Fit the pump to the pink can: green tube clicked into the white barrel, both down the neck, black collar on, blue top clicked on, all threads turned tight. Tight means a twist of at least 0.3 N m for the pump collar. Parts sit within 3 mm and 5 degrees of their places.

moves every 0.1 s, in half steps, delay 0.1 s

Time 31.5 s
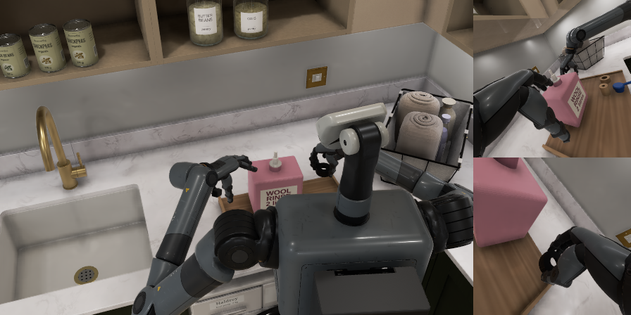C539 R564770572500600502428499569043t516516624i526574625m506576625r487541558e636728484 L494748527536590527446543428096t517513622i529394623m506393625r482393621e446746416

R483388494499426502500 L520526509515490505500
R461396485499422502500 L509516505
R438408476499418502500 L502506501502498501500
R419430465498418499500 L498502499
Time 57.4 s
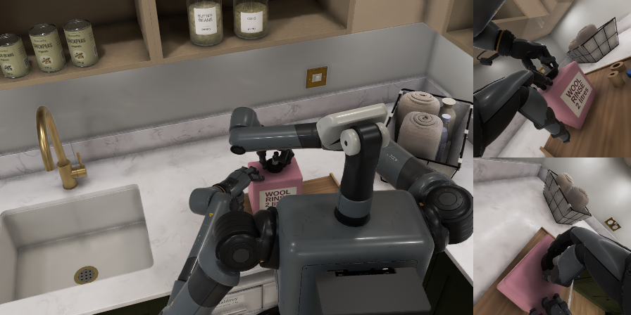C539 R521749554499600501595500532041t515518623i526574624m506579625r486543557e573687498 L500760530529585544451552430096t517513622i529393623m506392624r483405621e455752409

Lr501520460
hold
Li500503501m500504501r500501493
Li500504502r500500495
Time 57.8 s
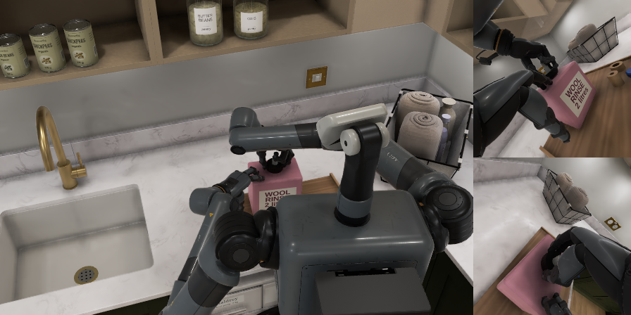C539 R521749554499600501595500531041t516518623i526574624m506578624r486543557e573687498 L500760529529586543451552430096t517513622i529391622m506390624r487460571e455752409

Lm500505502e467478506
Lm500505502e434454510
L497512501i500505502m500505502e426442514
Lm500506502e432442516
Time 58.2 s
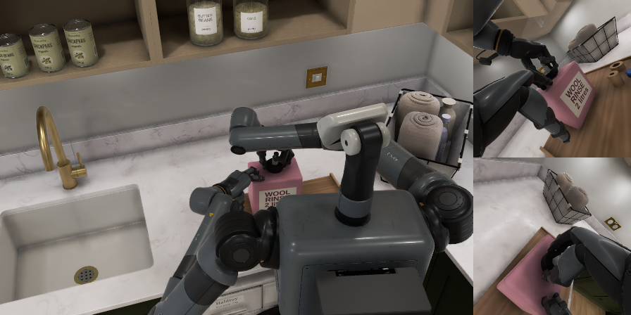C539 R521749554499600501595500531041t516518623i526574624m506578624r486543557e573687498 L500760529528586543451552430096t517513622i529392623m506391624r487460567e449747409

Le439442520
L497512501495498503500e447442521
L497514501i499505501m500507501e455444521
Le463448524
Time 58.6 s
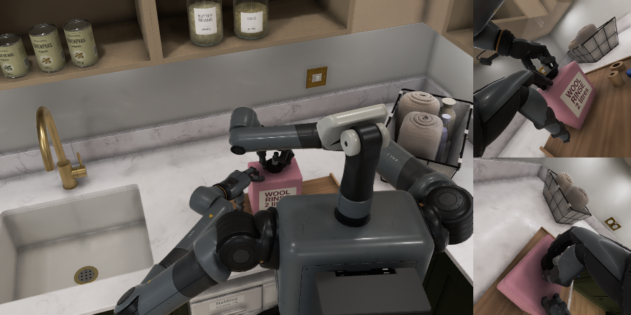C539 R521749554499600501595500531041t516518623i526574624m506578624r486543557e573687498 L500760529528585543451552430096t517513622i529393623m506391625r487460566e436735412

Le469452524
L495514503i499506502e474458523
Lm500507502e476460522
Le481464521
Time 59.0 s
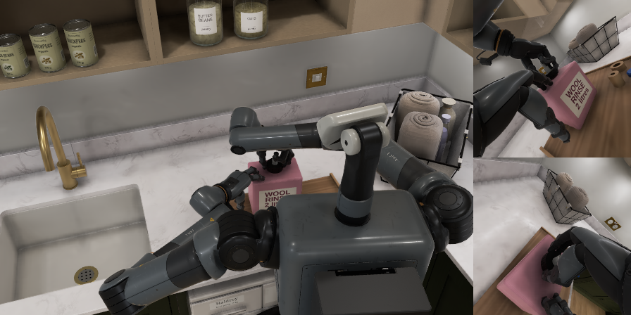C539 R521749554499600501595500531041t516518623i526574624m506578624r486543557e573687498 L500760529529585544451552430096t517513622i529393623m506392624r487460566e429725416

Li499508502m500508502e483466520
Li499508502e486468518
Li499510503e487470519
Rt511541484 Li499512504e490474518
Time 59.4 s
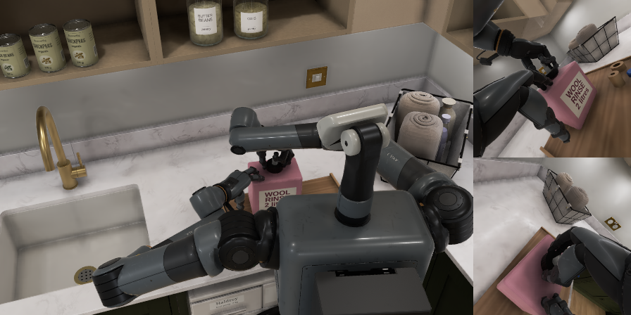C539 R521749554499600501595500531041t516518623i526574624m506578624r486543557e573687498 L500760529529585543451552430096t517513622i529394623m506392624r487460566e426719419

Li499514504m500508502e490476518
Li499512503e490476518
Li499512503e493478516
Lm500507501e493478515
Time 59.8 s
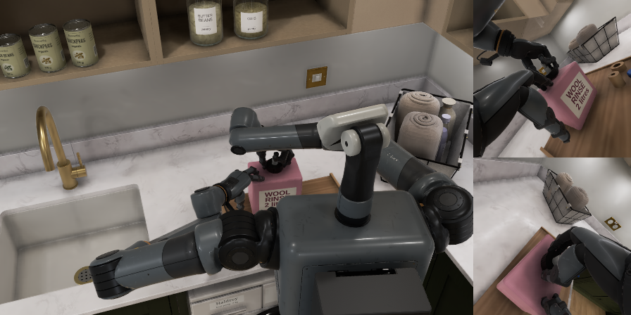C539 R521749553499600501595500531041t517518623i526574624m506578624r486543557e573687498 L501759529529585543451552430096t517513622i529396624m506393625r487460566e425715421

Li499512503e493476516
Li499513503
L495516503e493480515
Lm500506501e494480517
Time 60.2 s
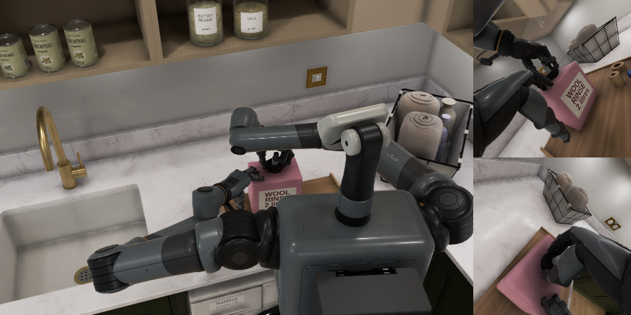C539 R521749553499600501595500531041t518518623i526574624m506578624r486543557e573687498 L501760529529585543450552430096t517513622i529396624m506393625r487460566e424713423

Rt506528493i499487498m500483496 L494512500t500496501i499508502m500502500e493476515
R496504499t501507499i500497499m500496499 L494498500t500491502i500504501m500499500e491464516
Rt500499500i500501500m500501500 L500480500t500487502i500503501e488442525
Rt500499500i500501500m500501500 L515454499492504506500t500487501i500502501e485408539
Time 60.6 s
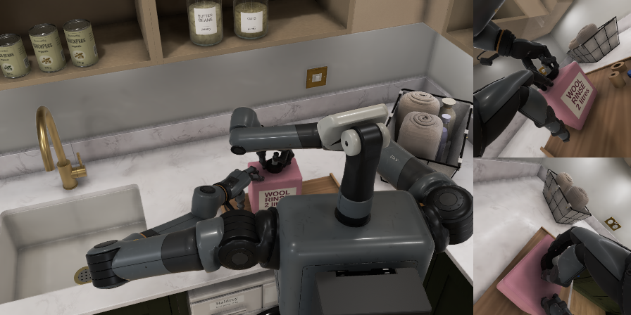C539 R521749553499600501595500531042t517517623i526575625m506578625r486543557e573687498 L500759529528586542451551430096t517510623i529397624m506394625r487460566e423710424

R496504499498500499500t501498500i500502500m500501500 L532444493491506508500e490394549
R499500497500492500500t501498500i500502500m500501500 L548470488489506509500
R499494496500486500500t500492500i501507500m500505500r500499502 L557494485489506509500i500499500
R499490497503478499500t500489500i501512500m500512500r500499505 L564508483489506509500t500499498
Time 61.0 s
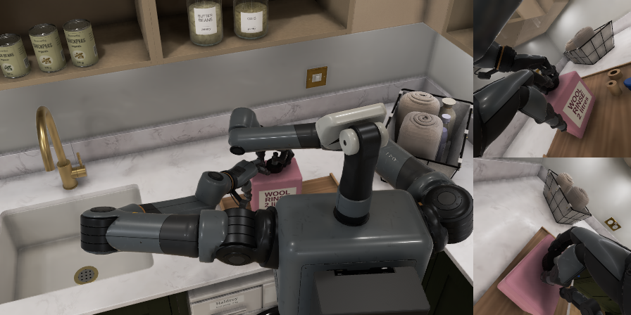C539 R520749554500600501594500533048t518515623i526577625m506582625r486543557e573687498 L506751528526590536446544428083t517496626i529399625m506393625r487460566e421692434

R498486499509458499500t499488500i501512500m500514500r500499505 L576522481486510512500t500503499i500501500m500501500
R501482498513438498500t500493500i501507500m500507500r500499505e563458520 L589534479480512515500t500490500i499507501m500509500r500500499
R505478497517424499500m500500499r500499505 L598538477479514518500t500497500i500501500m500502500r500499500
R507478498518418502500m500496500r500499504 L599538475481514521500t500496500i500503499m500506500
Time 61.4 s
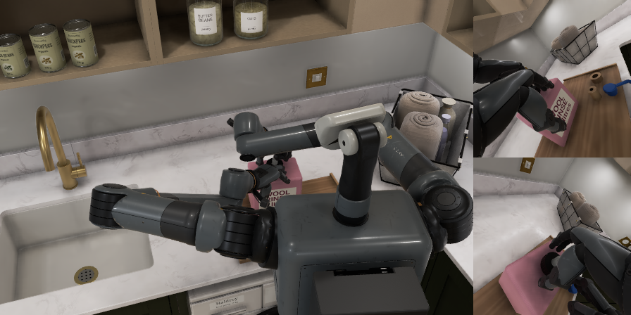C539 R519746553500600507580496560072t517504624i527589625m506595625r487542562e583682502 L522755524520595525439532428080t517496624i528403626m506395625r487460566e425691450

R509476499518416504500r500499503 L597538475481512519500i500502498m500508500r500500501e562516607
R513476500517416506500 L594538476482512517500m500511500e572508603
R520478502516416509500m500499500 L592538477484510516500i500505499m500511500
R530482504513416513500r500500501 L587540478487508515500t500495500i500499500m500501500
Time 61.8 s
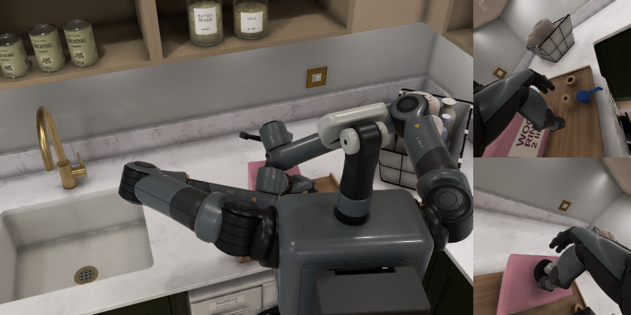C539 R521741554491598518531486594071t517503623i527590625m506591625r487540566e604673503 L542764519508599510429513431069t517492624i528409625m506405625r487460567e438694473

R542488507512416516500e637504467 L571548483490508511500t501478497i500507500m500508499r500500498
R551494512511414518500e626508457 L548552488493506508500t499500500i500501500m500503500r500500499
R560496515507414517500 L523544495t500505500i500502499m500505500r500500501
R572498519505418516500 L505532497t500509501r500500501
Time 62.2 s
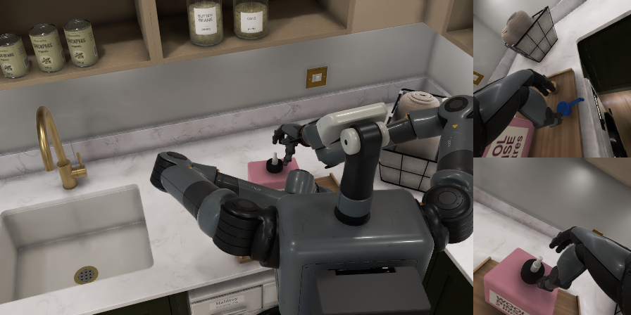C539 R529738555471595515471477593071t517503624i527590625m506590624r487540567e632673497 L557774515499600501425500434050t517479623i527413625m506413624r487460566e453700486

R587498524503428518500 L496516499t500506500i500503500m500502500
R602496529501442517500 Li500503500
R612490532501464511500
R612492530500482506500 L502500501
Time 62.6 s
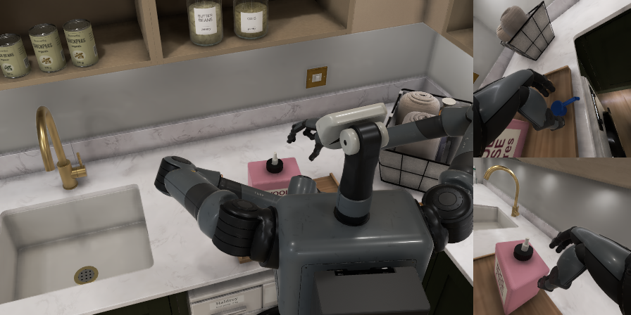C539 R546737558457590497430469565071t517503624i527590625m506590624r487540567e643666489 L558778515499600501425500434059t517491624i527414625m506415625r487460567e454704486

R603494525499492502500
R587496522
R562496516e518510489
R539498510e517516493
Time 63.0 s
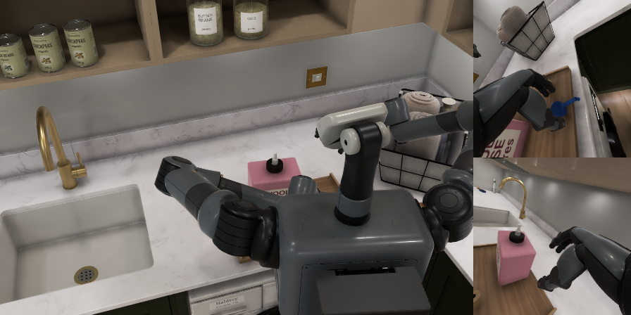C539 R568736563456589494425467558071t517503624i527590625m506590624r487540567e646663485 L558778515499600501425500434060t517492624i527415625m506415625r487460567e454704486

R519500506e510510495
hold
R500500500
hold
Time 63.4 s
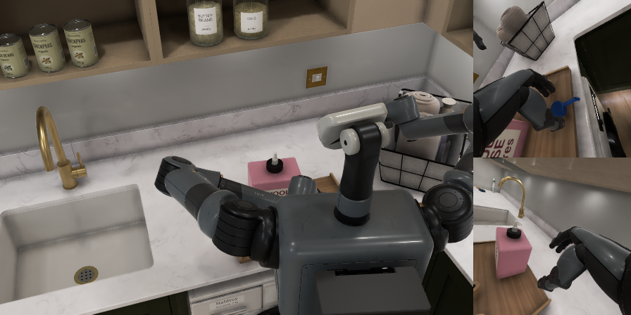C539 R573736565456589493425467558071t517503624i527590625m506590624r487540567e649665484 L558778515499600501425500434060t517492624i527415625m506415625r487460567e454704486

hold
hold
R501500498
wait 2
L500502500t500499500i500501500
L499512502t500495500i500505500m500505500
L501524504498500499500
L501528504t500495500i500505500m500505500
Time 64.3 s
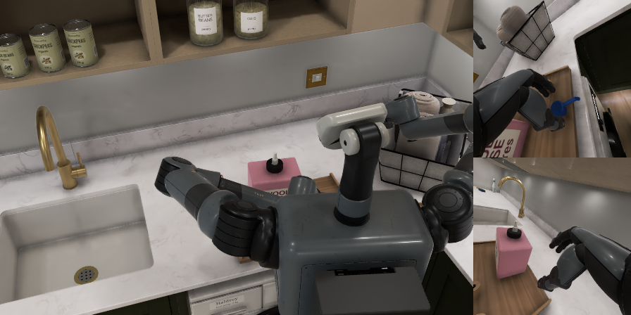C539 R573736564456589493425467558071t517503624i527590625m506590624r487540567e649665484 L558779515499600501425500434058t517491624i527417625m506416625r487460567e454704486

L501526504t500496500i500505500m500505500
L499514502t500496500i500505500m500505500
Lt500496500i500505500m500505500
L501500498t500496500i500505500m500505500
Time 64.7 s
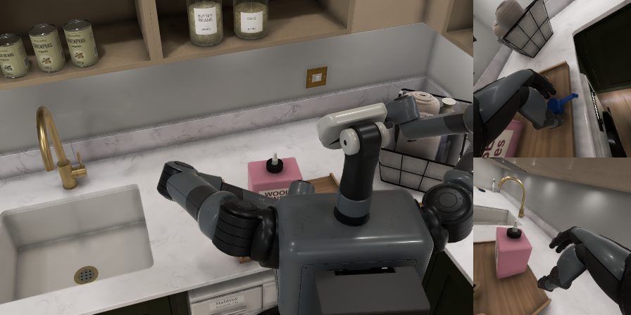C539 R574736564456589493425467558071t517503624i527590625m506590624r487540567e649665484 L558784516500600500425500434046t517485624i526423625m506423625r487460567e455708486

Lt500496500i500505500m500505500
Lt500496500i500505500m500505500
Lt500496500i500505500m500505500
Lt500496500i500505500m500505500
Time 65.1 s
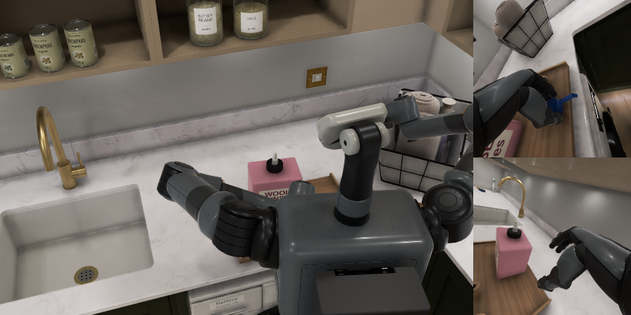C539 R573736564456589493425467558071t517503624i527590625m506590624r487540567e649665484 L558785516500600500425500434035t517481624i526429625m506429625r487460567e455708486

Lt500501500i500505500m500501500
Lt500501500i500505500
Lt500491498i500503499m500505498
L500498500t502475494i499508497m500511496r500500497
